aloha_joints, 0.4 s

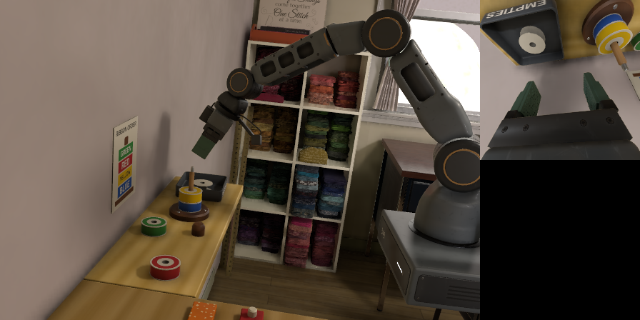R joints 16 32 90 13 31 -25, 633 -136 140, 47 -1 -88, 0 100 -1, 75. Torso joints 503. Camera 478 1049 457, 5 -96 -28, -99 -8 9
[0.271, 0.563, 1.565, 0.230, 0.546, -0.443, 0.80, 0.503]

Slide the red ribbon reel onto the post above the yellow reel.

[0.041, 0.510, 1.638, 0.089, 0.506, -0.166, 0.80, 0.503]
